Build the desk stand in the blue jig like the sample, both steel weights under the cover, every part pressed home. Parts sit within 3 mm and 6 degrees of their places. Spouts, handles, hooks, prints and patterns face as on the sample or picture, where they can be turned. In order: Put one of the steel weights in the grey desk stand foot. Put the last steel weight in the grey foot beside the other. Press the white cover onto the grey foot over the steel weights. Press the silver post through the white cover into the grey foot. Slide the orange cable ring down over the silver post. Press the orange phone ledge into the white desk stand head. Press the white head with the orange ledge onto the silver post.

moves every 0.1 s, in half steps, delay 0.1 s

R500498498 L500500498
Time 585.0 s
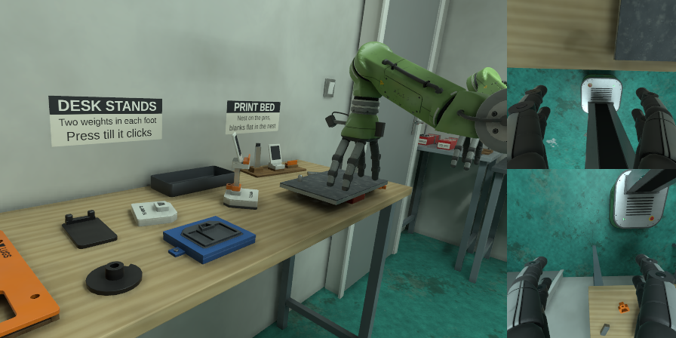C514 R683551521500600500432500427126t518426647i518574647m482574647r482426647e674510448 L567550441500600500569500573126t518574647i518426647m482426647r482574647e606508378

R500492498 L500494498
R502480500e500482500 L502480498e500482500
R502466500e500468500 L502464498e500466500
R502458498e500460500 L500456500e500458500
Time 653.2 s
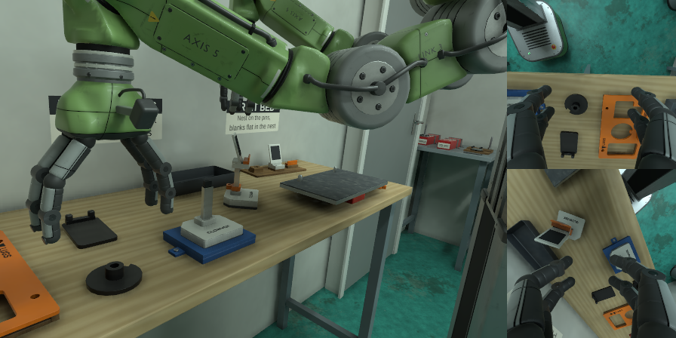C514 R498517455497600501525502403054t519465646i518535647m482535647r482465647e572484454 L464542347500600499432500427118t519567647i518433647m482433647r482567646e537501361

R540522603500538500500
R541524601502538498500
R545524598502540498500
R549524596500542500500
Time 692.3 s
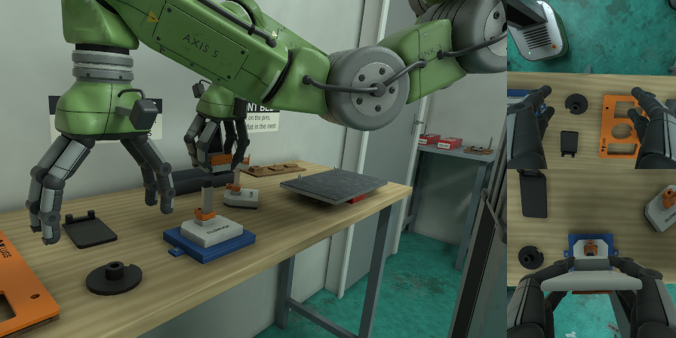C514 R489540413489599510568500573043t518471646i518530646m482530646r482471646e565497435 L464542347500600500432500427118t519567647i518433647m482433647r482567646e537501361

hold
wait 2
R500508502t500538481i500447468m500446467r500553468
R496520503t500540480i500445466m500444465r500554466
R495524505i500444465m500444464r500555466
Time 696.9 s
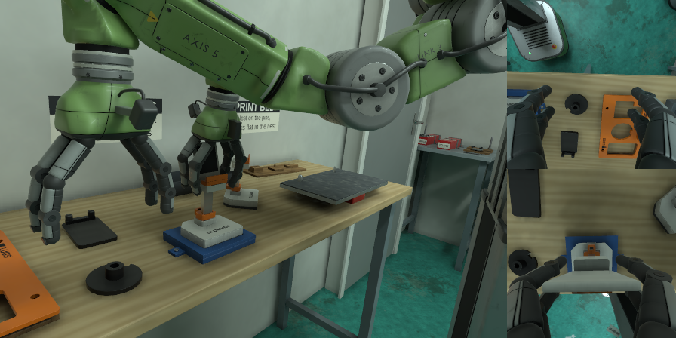C514 R487549413489599510568500573072t519456647i518544646m482544647r482456647e564501436 L464542347500600500432500427118t519567647i518433647m482433647r482567646e537501361

R504426501
R504418499
R506420499t500497500i500503500m500503500r500497500
R514432498t500492500i500509500m500508500r500491500
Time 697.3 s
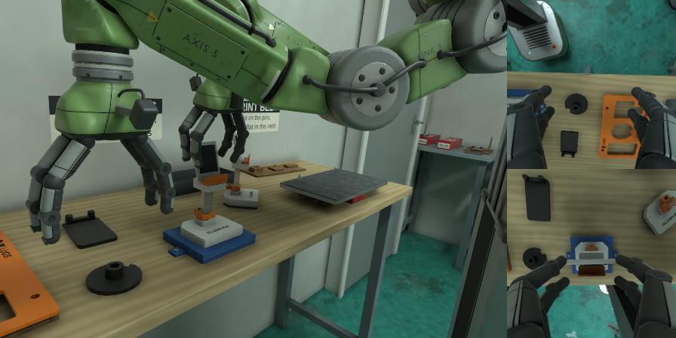C514 R487533413489599510568501573072t519456647i518544646m482544647r482456647e563492435 L464542347500600500432500427118t519567647i518433647m482433647r482567646e537501361

R528448496t500487500i500514500m500514500r500486500
R555464490t500484500i500517500m500517500r500483500
R579474484t500483500i500518500m500518500r500482500
R590484480t500484500i500517500m500517500r500483500
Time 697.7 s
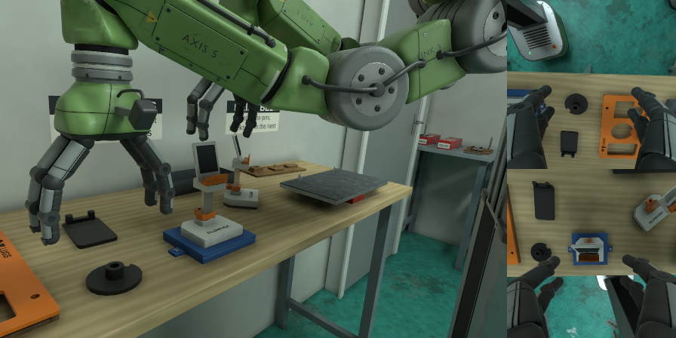C514 R495523411489599510568501573103t519440647i518559647m482559647r482441647e570489436 L464542347500600500432500427118t519567647i518433647m482433647r482567646e537501361

R586490481t500488500i500512500
R567496486
R543500491
R522500497500498498500
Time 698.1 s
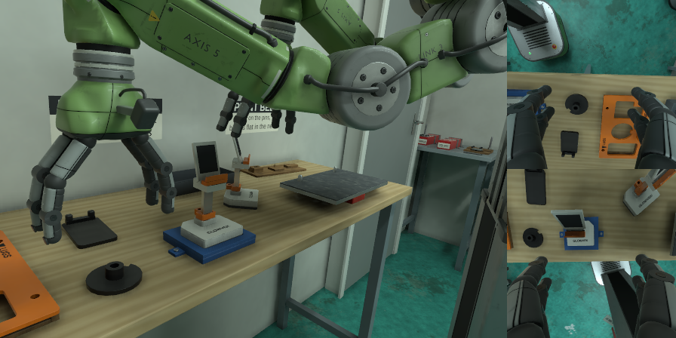C514 R511520408488599510568501573126t519426647i518574647m482574647r482426647e580489438 L465542347500600500432500427118t519567647i518433647m482433647r482567646e537501361

hold
hold
hold
hold
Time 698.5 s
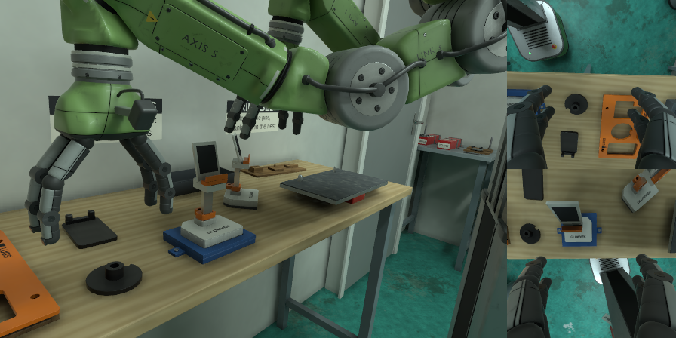C514 R512521407489599509567500574126t519425647i518574647m482574647r482426647e581488438 L464542347500600500432500427118t519567647i518433647m482433647r482567646e537501361

hold
hold
R502500500
hold
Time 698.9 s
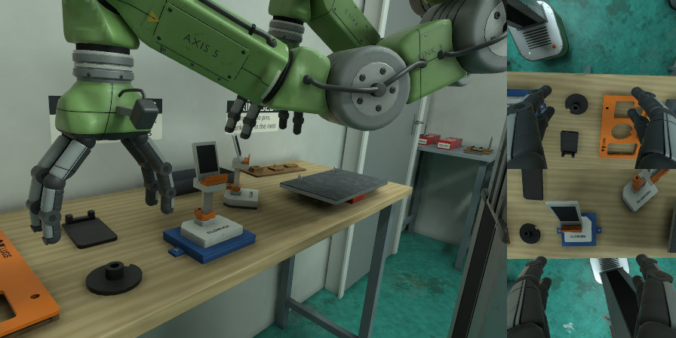C514 R512521407489599509567500574126t519425647i518574647m482574647r482426647e581488438 L464542347500600500432500427118t519567647i518433647m482433647r482567646e537501361

hold
hold
hold
hold
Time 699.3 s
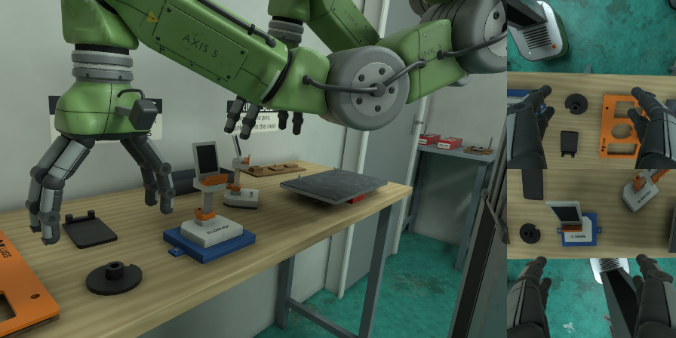C514 R512521407489599509567500574126t519425647i518574647m482574647r482426647e580488438 L464542347500600500432500427118t519567647i518433647m482433647r482567646e537501361

hold
hold
hold
hold
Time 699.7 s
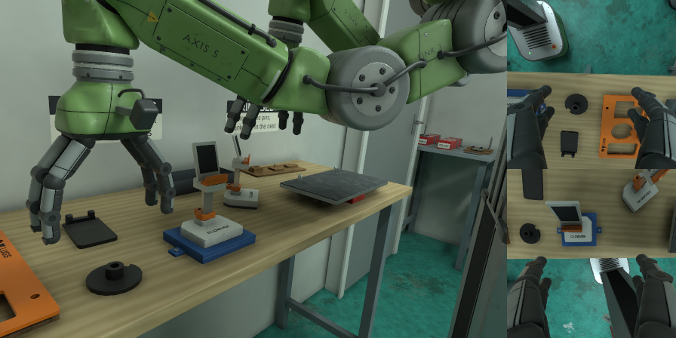C514 R512521407489599509567500574126t519425647i518574647m482574647r482426647e580488438 L464542347500600500432500427118t519567647i518433647m482433647r482567646e537501361

done
